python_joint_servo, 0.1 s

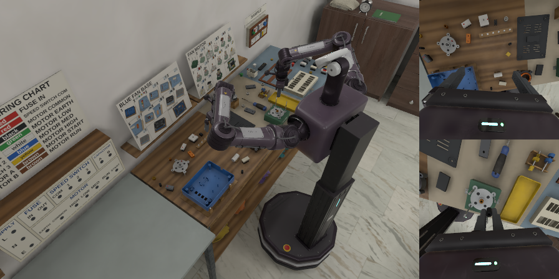R joints 112 40 -119 100 -73 14 109, 495 -199 185, 0 0 -100, 63 -77 0, 12. L joints 141 64 -131 117 -78 12 138, 462 311 283, 20 0 -98, 0 -100 0, 110. Torso joints 762. Base. Camera -448 941 1440, 55 -35 -76, -59 -80 -6
right.servo_j([1.955, 0.691, -2.071, 1.751, -1.271, 0.241, 1.907])
right.gripper.move(0.012)
left.servo_j([2.452, 1.117, -2.278, 2.039, -1.368, 0.207, 2.412])
left.gripper.move(0.110)
torso.move(0.762)
base.move(0.000, 0.000, 0.000)

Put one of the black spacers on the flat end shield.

right.servo_j([1.962, 0.593, -2.026, 1.738, -1.289, 0.277, 1.917])
right.gripper.move(0.000)
